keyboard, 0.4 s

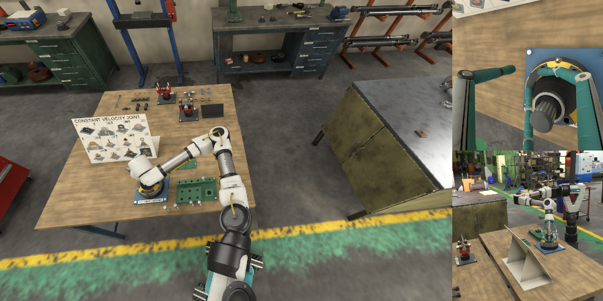R -494 897 408, -45 87 20, 80 49 -35, 45, tips 0 -32 200, 22 16 198, -22 16 198. Base. Head -76 56. Camera 988, 0 83 55, 100 0 0

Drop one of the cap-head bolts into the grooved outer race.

> z6 index 4 0 1 middle -5 0 1
